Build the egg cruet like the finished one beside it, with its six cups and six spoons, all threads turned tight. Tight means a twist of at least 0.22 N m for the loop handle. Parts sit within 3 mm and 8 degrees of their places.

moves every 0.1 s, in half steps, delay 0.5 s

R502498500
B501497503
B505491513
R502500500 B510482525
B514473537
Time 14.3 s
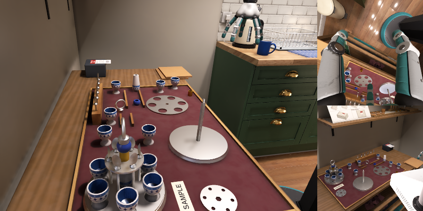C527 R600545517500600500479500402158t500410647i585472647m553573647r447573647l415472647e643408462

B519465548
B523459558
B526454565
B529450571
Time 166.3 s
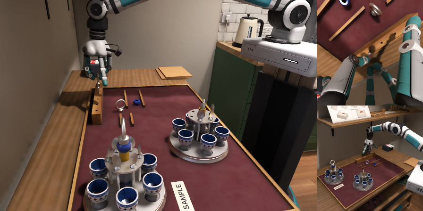C527 R439582461490599498402490480015t500484647i609465632m509513646r491513647l388464630e543490473

hold
hold
hold
hold
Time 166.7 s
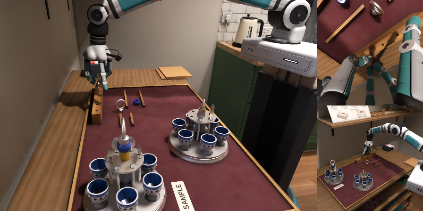C527 R439585461490599498403489480015t500484647i609465632m509513646r491513647l388464630e543491473

hold
R504498498
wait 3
Rt500501499r501499499l499500499
R500496500t500504498i502499498m499498499r502496498l501500500
Rt500502500i503499497m500499500r501498500l499499498
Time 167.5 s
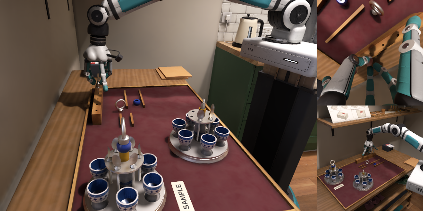C527 R440585461490599498402489480015t500484647i609465632m509513646r491513647l388464630e543491473

R502498500t500504500m498497500r502496500
Rt500503501m498497501r502497501l496499496
Rt500504500m497497500r503496500
Rt500504500m497496500r504495500
Rt500500499m496495500r502498500
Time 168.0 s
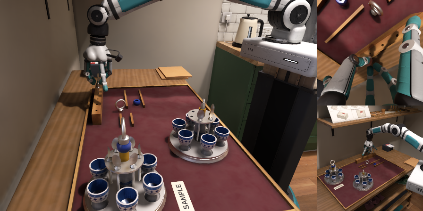C527 R439585461490599498402489480011t500487646i609465633m509512646r492510646l391465633e543492473

Rm496495501r501500499
Rt500503499m496496500r504496498
Rt500506498i502499498m497496496r506494497l498499498
Ri499500500m497497495l500499500
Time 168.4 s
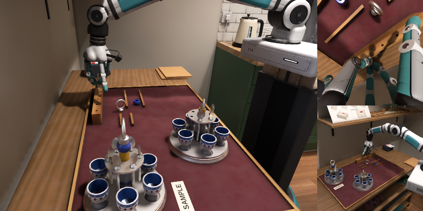C527 R439585461490599498403489480005t500490647i609465633m507509647r494508648l391465633e543492473

Rt500506497i498500502l501500501
Rl501501501
Ri499500500l502501501
hold
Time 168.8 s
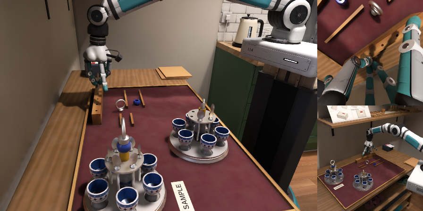C527 R439585461490599498402489480004t500490647i609465633m506507650r493507648l391465633e543492473

R502494500i498501502l502501502
R502476500i495502504r505494496l505502504
R502452500
R506432502i499500500l501500500
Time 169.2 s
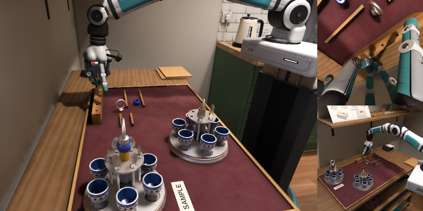C527 R439585461490599498402489480003t500490647i606465635m507508647r494507649l394465635e543492473

R516426502i500500499l500500499
R540446505i499500500l501500500
R566472506
R584488506
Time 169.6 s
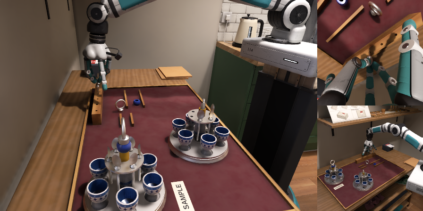C527 R439580460490599498403489480003t500490647i602467638m507508647r494507649l398467638e543489473

R598496504
R608500501
R618496495
R626486487500496498500
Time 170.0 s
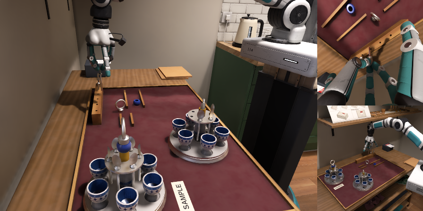C527 R447569461489599498403489480003t500490647i601467638m507507647r494507649l399467638e550473474

R625470477500484496500
R617454469502468496500
R605440458502450496500
R595430450502438494500
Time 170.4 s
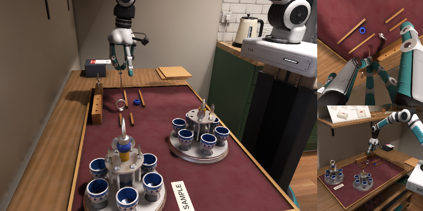C527 R470569461489599498403489480003t500490647i600467639m507507647r494507649l400467639e564454474

R587424442502430494500
R580422434500426496500
R574424426500428496500
R570426420500432496500
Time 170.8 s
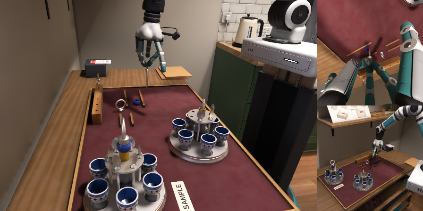C527 R495559455490599497410490458003t500490647i600467639m507507647r494507649l400467639e584439474

R568434412500444498500
R566444404498458498500
R562462395498476498500
R559482391
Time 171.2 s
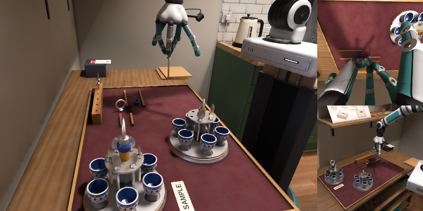C527 R513543440495600494443492418003t500490647i600467639m507507647r494507649l400467639e601431473

R550516401
R538544421
R521556452
R508554480
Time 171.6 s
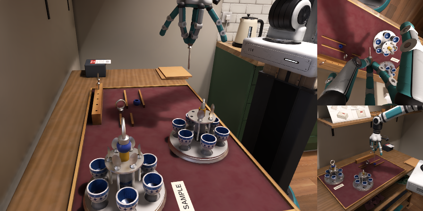C527 R528532420497600493471493404003t500490647i600467639m507507647r494507649l400467639e610429472

R502542496
R502532502
R502526504
R502524502
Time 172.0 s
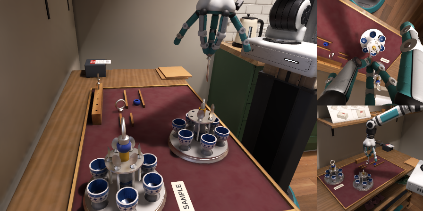C527 R537539402498600493472493404003t500490647i600467639m507507647r494507649l400467639e608431466

R500522502
R500518502
R502514504t500505498i499501501r505493496l501500501
R502512504
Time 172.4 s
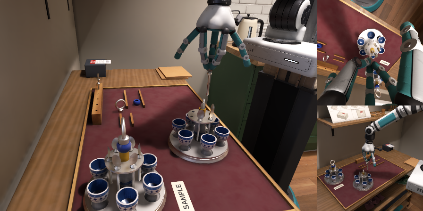C527 R537548401498600493472492404003t500490647i600467639m507507647r494507649l400467639e605432463

hold
hold
hold
R502498502
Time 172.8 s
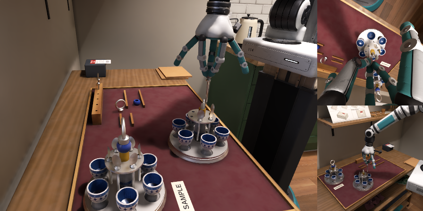C527 R537552401498600493472492404003t500490647i600467639m507507647r494507649l400467639e603433461

hold
R500500504
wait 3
R496508502
R490518502
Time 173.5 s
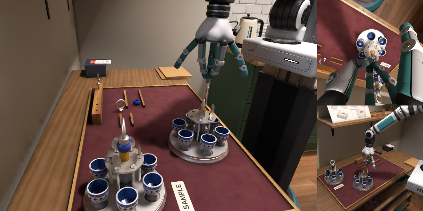C527 R537553401498600493472492404003t500490648i599468640m507507647r494506649l400467639e602433461

R492520502
R498518502
R502514504
R504512504
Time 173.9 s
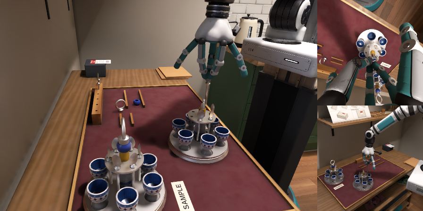C527 R537554401498600493472492404003t500490648i599468640m507507647r494506649l400467639e602434460

R502508504
hold
hold
hold
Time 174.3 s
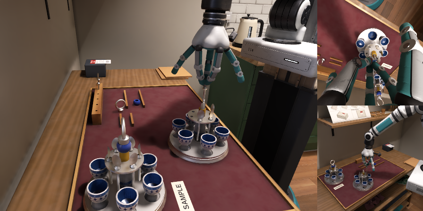C527 R535559401498600493472492404003t500490648i599468640m507507647r494506649l400467639e599435459

R504514502500500502500
R504532500500500504500
R506542500500498504500
R506544502500498506500
R504544504
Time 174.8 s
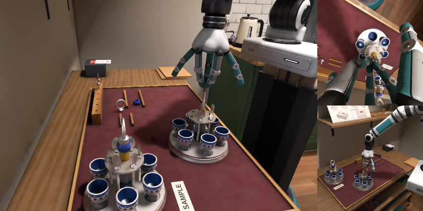C527 R536560401498600493472492404003t500490648i599468640m507507647r494506649l400467639e599435458

R502540504
R500530504
R500518502500500500500
R502508502
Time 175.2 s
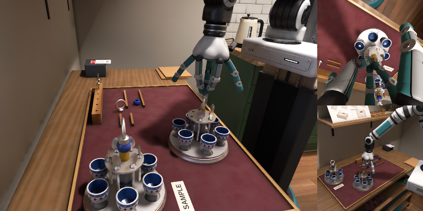C527 R536567401496600493473492404003t500490648i599468640m507507647r494506649l400467639e596437455

hold
hold
Rt500503499m498498499r502497498
R500500502t500500499m500499500r500499500
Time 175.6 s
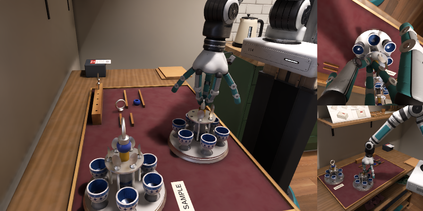C527 R536575401494600493473492404003t500490648i599468640m507507647r494506649l400467639e593440452

Rt500499500m500501500r500501499
Rm501501500r500501499
Rt500499500r499501499
R502494504t500501500m500500499r500500499
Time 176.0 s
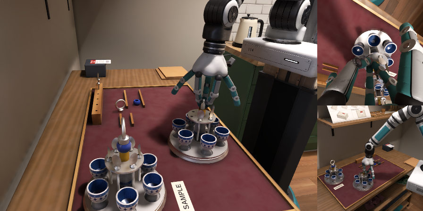C527 R537576401494600493473492404003t500490648i599468640m507507647r494506649l400467639e593440452

R502474504t500497500m501502500r498502500
R502454504500506500500t500494499i504498497m503505499r496506499l496499497
R506448508500530498500t500492499i509497494m504508500r495508499l491497494
R508452512498560494500t500491499i510497493m506509500r495509499l490497492
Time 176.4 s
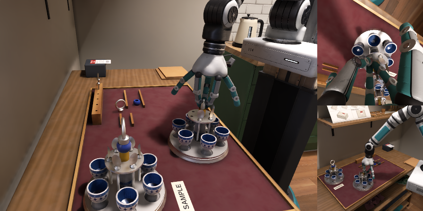C527 R536576401494600493473492404006t500488648i599468640m508508647r493508649l400467639e593440452

R510464514496584492500t500490500i508497493m506510501r494510500l492498493
R508476512496598492500t500490500m507510500r494510500l495499495
R502482506498602492500t500490500i503499497m507510500r494510500
R498486500498602492500t500489500m507510500r494509500
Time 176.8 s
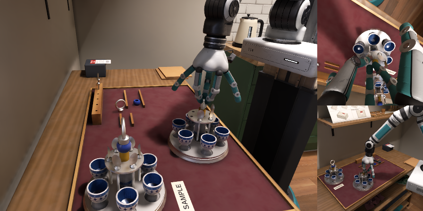C527 R537570401494600493468492406013t500484647i601467638m509511646r491510647l399467638e597437455

R492490494498604494500t500489500m507510500r493509500
R490494490498604494500t500489500m507510500r493509500
R490498490498602494500t500489500i504499496m507510500r493510500l500500501
R488498490500602494500t500490500m506509500r493509500
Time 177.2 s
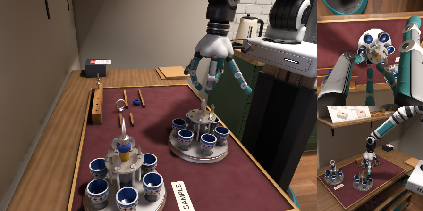C527 R538563404496600494417493445039t500472647i608465633m517522647r484522647l389464630e600435458

R488496488500604496500m503505500l500499500
R490494488500604496500
R492492488500602496500
R492490488500600498500l497500498
